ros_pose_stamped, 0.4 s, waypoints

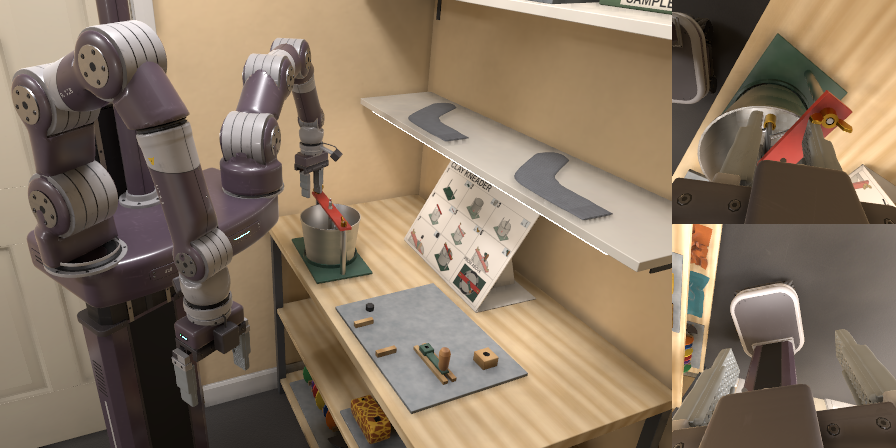R 318 -144 259, 0 0 -100, 0 -100 0, 94. L -152 615 192, 0 0 -100, 7 100 0, 40. Base. Camera 894 -563 882, -56 69 -45, 77 63 1
right_pose: {position: {x: 0.3178, y: -0.1440, z: 0.2594}, orientation: {x: 1.000, y: 0.000, z: -0.001, w: 0.001}}
right_gripper: {position: 0.0940}
left_pose: {position: {x: -0.1516, y: 0.6149, z: 0.1917}, orientation: {x: -0.036, y: -0.999, z: -0.001, w: 0.000}}
left_gripper: {position: 0.0400}
base: {forward: 0.0000, left: 0.0000, turn_left: 0.000}

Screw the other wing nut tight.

right_pose: {position: {x: 0.3169, y: -0.1441, z: 0.2597}, orientation: {x: 1.000, y: 0.000, z: 0.000, w: 0.000}}
left_pose: {position: {x: -0.1846, y: 0.6299, z: 0.1917}, orientation: {x: 0.071, y: -0.997, z: 0.000, w: -0.001}}
left_gripper: {position: 0.0399}
base: {forward: -0.0002, left: -0.0001, turn_left: 0.000}
